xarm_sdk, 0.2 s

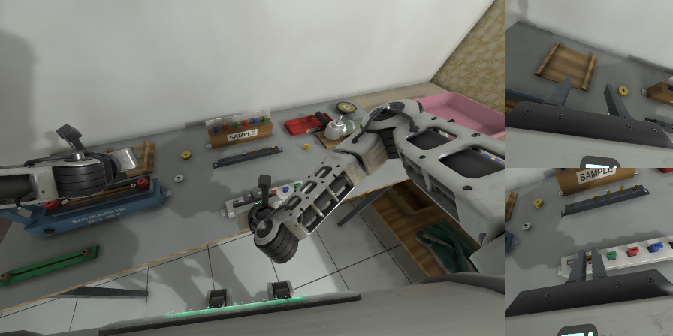R 354 -24 75, 77 16 -62, 21 -98 0, 11. L 474 329 154, 77 27 -57, 33 -94 0, 60. Base. Head -6 52. Camera 115 -8 517, 61 -6 -79, -10 -99 0
right.set_servo_cartesian([354.0, -23.5, 74.8, 179.8, -51.7, 12.2])
right.set_gripper_position(88)
left.set_servo_cartesian([474.1, 328.6, 154.3, -179.8, -55.1, 19.0])
left.set_gripper_position(467)
base.move(0.0, 0.0, 0.0)
head.move(-5.9, 52.0)

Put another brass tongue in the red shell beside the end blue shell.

right.set_servo_cartesian([354.1, -23.6, 74.8, 179.8, -51.7, 12.2])
right.set_gripper_position(0)
base.move(0.1, 0.0, 0.0)
